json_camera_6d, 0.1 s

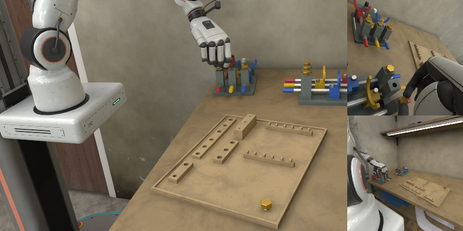R 165 -167 1346, 14 90 42, 44 33 -84, 4, tips 25 46 154, 26 82 157, 9 62 97, -14 57 86, -30 57 78. Base. Camera 541, -13 -90 -42
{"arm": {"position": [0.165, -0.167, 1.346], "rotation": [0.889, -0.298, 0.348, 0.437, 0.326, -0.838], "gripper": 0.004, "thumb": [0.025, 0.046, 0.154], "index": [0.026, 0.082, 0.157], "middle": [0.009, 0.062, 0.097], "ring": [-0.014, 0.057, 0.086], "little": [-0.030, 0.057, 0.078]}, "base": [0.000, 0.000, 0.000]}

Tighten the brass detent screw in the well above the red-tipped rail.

{"arm": {"position": [0.167, -0.167, 1.348], "rotation": [0.989, -0.148, 0.002, 0.064, 0.413, -0.908], "gripper": 0.000, "thumb": [0.028, 0.070, 0.142], "index": [0.031, 0.059, 0.142], "middle": [0.009, 0.062, 0.093], "ring": [-0.015, 0.058, 0.082], "little": [-0.030, 0.058, 0.076]}, "base": [0.000, 0.000, 0.000]}
